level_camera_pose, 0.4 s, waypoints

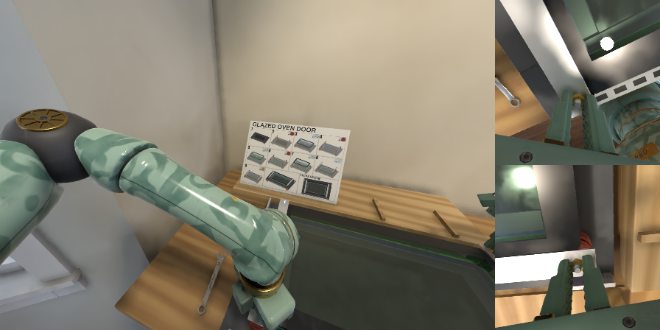R 652 403 265, 0 100 0, 22 0 98, 13. L 22 405 140, 0 100 0, 51 0 -86, 13. Base. Head 0 30. Camera 534, 0 50 87, 100 0 0
R663601316500600500522500598013 L506601285500600500551500414013 B500500500 E500500

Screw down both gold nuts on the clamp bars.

R663601316500600500587500549011 L506601285500600500469500405011
